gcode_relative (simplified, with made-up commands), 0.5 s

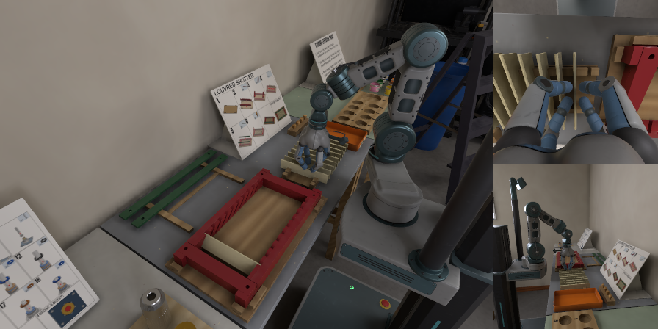R 349 -80 69, 0 0 -100, 70 71 0, 24, tips 0 -22 158, 21 0 157, 0 21 157, -22 0 158. Base. Camera 84 774 696, 43 -68 -59, -84 -54 1

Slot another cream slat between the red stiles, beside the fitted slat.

G91 G1 X0.0 Y0.1 Z-21.3 A0.0 B0.0 C0.0 S24.0
